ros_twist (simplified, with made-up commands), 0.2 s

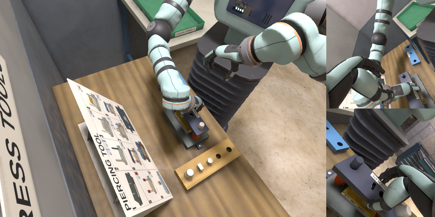R 393 4 111, 0 0 -100, -91 41 0, 48, tips 13 9 105, 20 70 105, 5 70 106. L 379 36 341, 1 0 -100, 9 100 0, 41, tips 12 -13 105, 20 -66 105, 5 -66 106. Base. Camera 793 112 741, -47 -26 -85, -60 80 9

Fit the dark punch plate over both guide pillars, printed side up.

right_twist: {linear: {x: 0.000, y: 0.001, z: -0.027}, angular: {x: 0.00, y: 0.00, z: 0.00}}
right_gripper: {position: 0.034}
right_thumb: {thumb_x: 0.000, thumb_y: 0.000, thumb_z: 0.000}
right_index: {index_x: 0.000, index_y: 0.000, index_z: 0.000}
right_middle: {middle_x: 0.000, middle_y: 0.000, middle_z: 0.000}
left_twist: {linear: {x: 0.000, y: 0.000, z: 0.000}, angular: {x: 0.00, y: 0.00, z: 0.00}}
left_gripper: {position: 0.041}
left_thumb: {thumb_x: 0.000, thumb_y: 0.000, thumb_z: 0.000}
left_index: {index_x: 0.000, index_y: 0.000, index_z: 0.000}
left_middle: {middle_x: 0.000, middle_y: 0.000, middle_z: 0.000}
cmd_vel: {linear: {x: 0.000, y: 0.000}, angular: {z: 0.00}}
